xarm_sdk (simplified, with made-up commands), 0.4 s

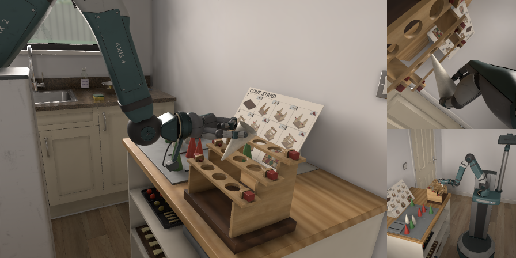R -40 -548 269, -69 -72 1, 72 -69 0, 29, tips 15 16 124, 15 77 125, 7 44 71. Base. Camera -538 -133 473, 83 -46 -31, -48 -88 4
arm.set_servo_cartesian([-39.8, -547.6, 269.2, -14.1, 89.4, -148.0])
arm.set_gripper_position(260)
arm.move_thumb(15.3, 15.9, 124.5)
arm.move_index(15.2, 76.9, 125.4)
arm.move_middle(6.6, 43.6, 71.5)
base.move(0.0, 0.0, 0.0)

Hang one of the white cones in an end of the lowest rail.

arm.set_servo_cartesian([-84.2, -544.8, 246.7, -0.4, 78.4, -139.1])
arm.set_gripper_position(237)
arm.move_thumb(15.2, 17.1, 124.5)
arm.move_index(15.4, 75.8, 125.1)
arm.move_middle(6.6, 43.6, 71.3)
base.move(-0.1, 0.0, 0.0)
